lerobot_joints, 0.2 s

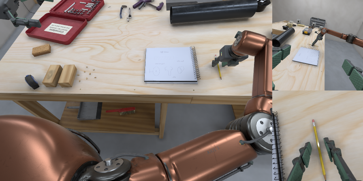R joints 39 74 -23 53 -96 67 -20, 668 -664 25, 45 0 -89, 0 -100 0, 39. L joints 64 58 -18 102 128 -63 145, 601 70 395, 5 -97 -23, -100 -3 -7, 138. Torso joints 383. Camera 56 -331 689, 55 12 -83, 7 -99 -10
{"right_j1.pos": 38.5, "right_j2.pos": 74.4, "right_j3.pos": -22.9, "right_j4.pos": 53.2, "right_j5.pos": -95.5, "right_j6.pos": 66.8, "right_j7.pos": -20.4, "right_grip.pos": 28, "left_j1.pos": 63.7, "left_j2.pos": 58.0, "left_j3.pos": -18.2, "left_j4.pos": 102.0, "left_j5.pos": 127.9, "left_j6.pos": -63.2, "left_j7.pos": 144.7, "left_grip.pos": 100, "t1.pos": 382.9}

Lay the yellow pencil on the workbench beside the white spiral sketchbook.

{"right_j1.pos": 38.4, "right_j2.pos": 78.7, "right_j3.pos": -21.4, "right_j4.pos": 58.2, "right_j5.pos": -94.7, "right_j6.pos": 70.1, "right_j7.pos": -15.0, "right_grip.pos": 33, "left_j1.pos": 63.6, "left_j2.pos": 58.0, "left_j3.pos": -18.1, "left_j4.pos": 102.0, "left_j5.pos": 128.0, "left_j6.pos": -63.2, "left_j7.pos": 144.7, "left_grip.pos": 100, "t1.pos": 382.9}
